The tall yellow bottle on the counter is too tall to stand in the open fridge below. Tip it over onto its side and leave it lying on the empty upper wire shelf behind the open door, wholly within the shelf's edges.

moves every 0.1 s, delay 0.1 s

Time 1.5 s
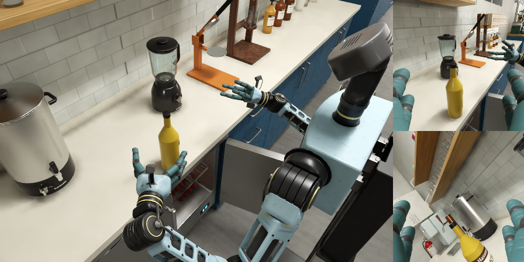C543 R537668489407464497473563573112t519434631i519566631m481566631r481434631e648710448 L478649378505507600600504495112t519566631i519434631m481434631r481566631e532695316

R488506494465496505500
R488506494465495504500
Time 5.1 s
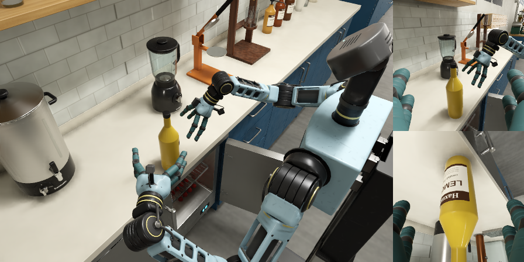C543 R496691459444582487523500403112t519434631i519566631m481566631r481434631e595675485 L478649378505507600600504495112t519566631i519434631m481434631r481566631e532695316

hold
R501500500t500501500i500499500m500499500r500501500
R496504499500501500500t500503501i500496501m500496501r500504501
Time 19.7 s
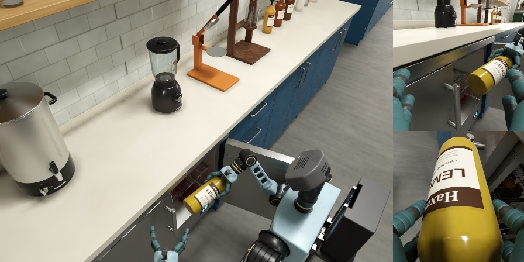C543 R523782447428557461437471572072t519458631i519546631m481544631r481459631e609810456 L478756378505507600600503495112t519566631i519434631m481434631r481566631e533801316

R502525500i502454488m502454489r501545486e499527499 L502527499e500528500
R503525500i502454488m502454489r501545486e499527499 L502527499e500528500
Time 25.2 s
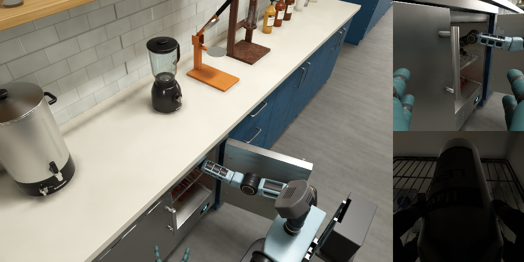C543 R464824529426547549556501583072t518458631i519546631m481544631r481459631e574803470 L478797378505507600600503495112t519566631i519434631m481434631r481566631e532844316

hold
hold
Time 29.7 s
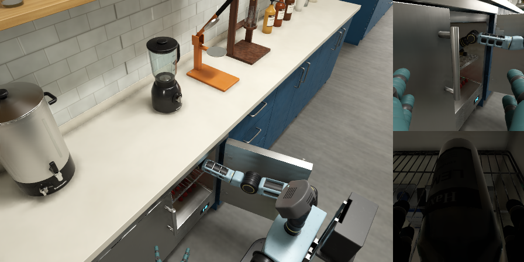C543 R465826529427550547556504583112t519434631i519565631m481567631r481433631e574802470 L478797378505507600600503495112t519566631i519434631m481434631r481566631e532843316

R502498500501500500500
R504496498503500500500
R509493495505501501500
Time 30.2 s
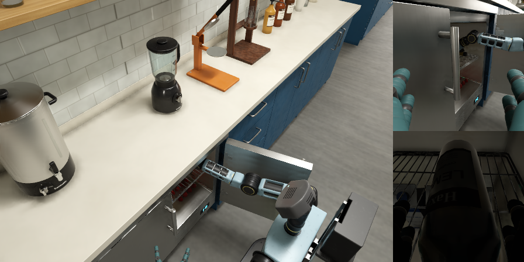C543 R466825528427549548556502583112t519434631i519567631m481566631r481434631e575806470 L478797378505507600600503495112t519566631i519434631m481434631r481566631e532843316

R535488479503501505500e524559489
R543489474503500505500e531559491
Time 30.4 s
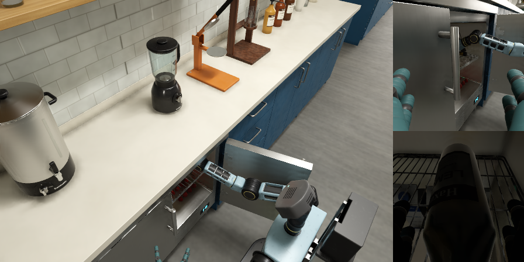C543 R469823526427546550557501582112t519434631i519567631m481566631r481434631e577816468 L478797378505507600600503495112t519566631i519434631m481434631r481566631e532843316

R549491469504499505500e535556489
R552493464504499504500e537552485
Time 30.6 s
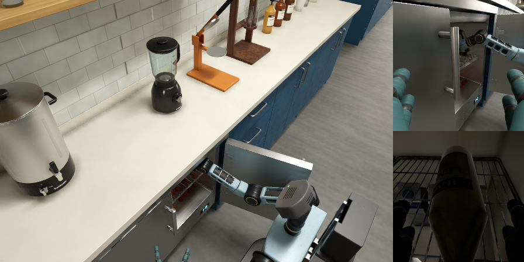C543 R474822523426544551557501582112t519434631i519566631m481566631r481434631e582826466 L478797378505507600600503495112t519566631i519434631m481434631r481566631e532843316

R553495462503499504500
R552496461502499504500
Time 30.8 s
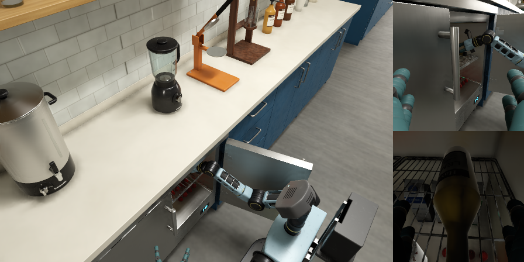C543 R484820516424540551556500583112t519434631i519566631m481566631r481434631e588835464 L478797378505507600600503495112t519566631i519434631m481434631r481566631e532843316

R550497460502499503500
R548498458
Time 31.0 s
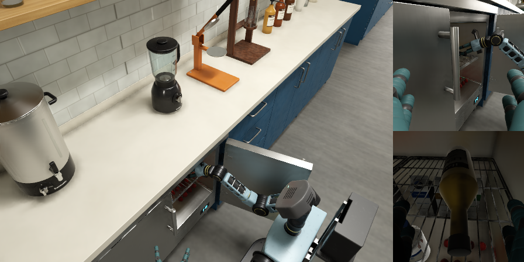C543 R493819510423538551556501583112t519434631i519566631m481566631r481434631e595842460 L478797378505507600600503495112t519566631i519434631m481434631r481566631e532843316

R547499455501500501500e532525475
R545499454500501501500e531521475
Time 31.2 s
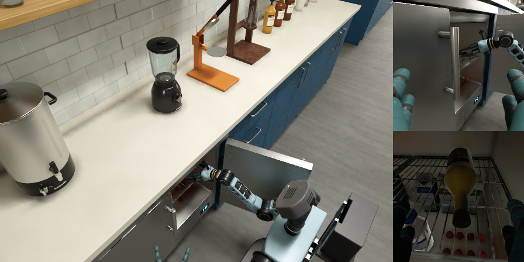C543 R501819503422536551555500583112t519434631i519566631m481566631r481434631e600848456 L478797378505507600600504495112t519566631i519434631m481434631r481566631e532843316

R543500455e529517475
R538500460e525513477
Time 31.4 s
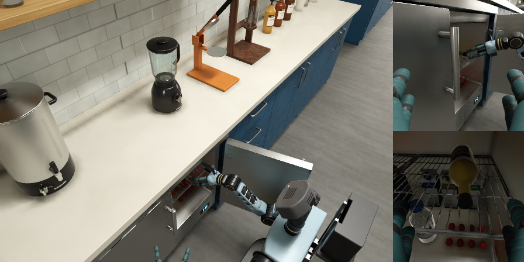C543 R507819497422535552555500583112t519434631i519566631m481566631r481434631e606852451 L478797378505507600600503495112t519566631i519434631m481434631r481566631e532843316

R530500469499501499500e519509482
R520500479
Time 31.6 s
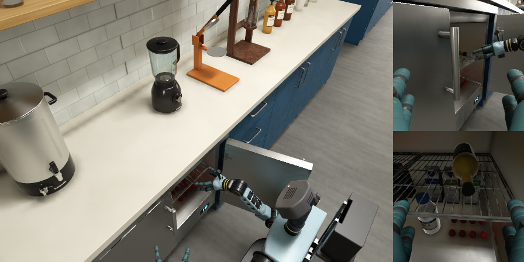C543 R516819488422535552556501583112t519434631i519566631m481566631r481434631e611854447 L478797378505507600600504495112t519566631i519434631m481434631r481566631e532843316

R511500489
hold
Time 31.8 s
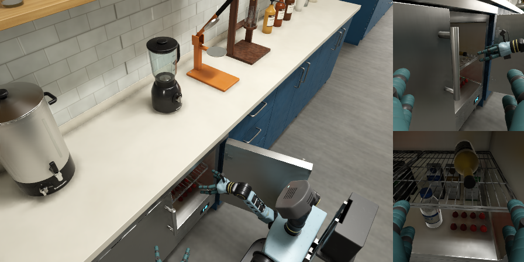C543 R520819483423535552556501583112t519434631i519566631m481566631r481434631e613855445 L478797378505507600600504495112t519566631i519434631m481434631r481566631e532843316

hold
hold
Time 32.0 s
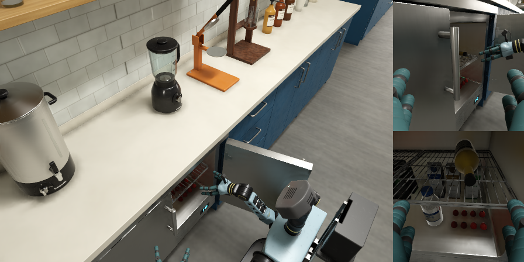C543 R521819482423536552556501583112t519434631i519566631m481566631r481434631e614856444 L478797378505507600600503495112t519566631i519434631m481434631r481566631e532843316

hold
hold
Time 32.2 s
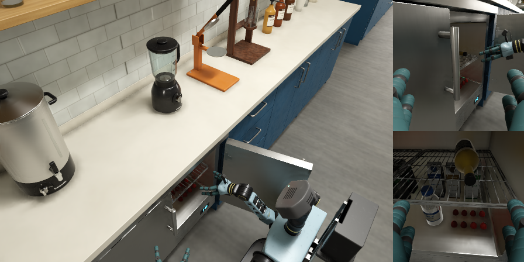C543 R521819482423536552556501583112t519434631i519566631m481566631r481434631e614856444 L478797378505507600600503495112t519566631i519434631m481434631r481566631e532843316

hold
hold
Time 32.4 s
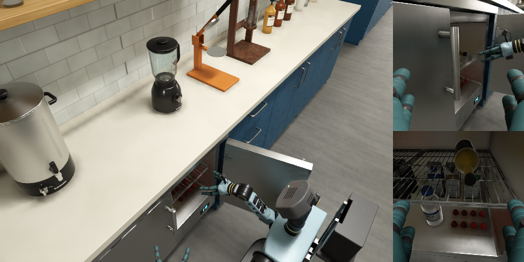C543 R521819482423536552556501583112t519434631i519566631m481566631r481434631e614856444 L478797378505507600600503495112t519566631i519434631m481434631r481566631e532843316

hold
hold
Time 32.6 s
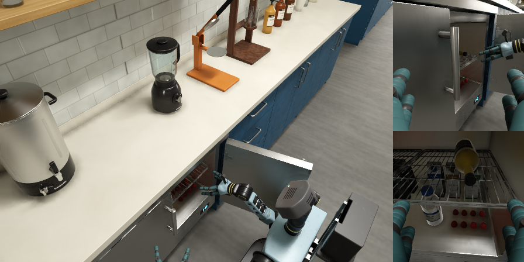C543 R521819482423536552556501583112t519434631i519566631m481566631r481434631e614856444 L478797378505507600600503495112t519566631i519434631m481434631r481566631e532843316

hold
hold
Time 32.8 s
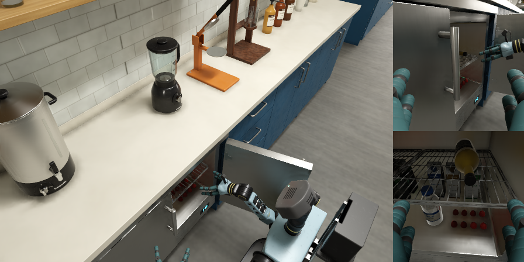C543 R521819482423536552556501583112t519434631i519566631m481566631r481434631e614856444 L478797378505507600600503495112t519566631i519434631m481434631r481566631e532843316

done
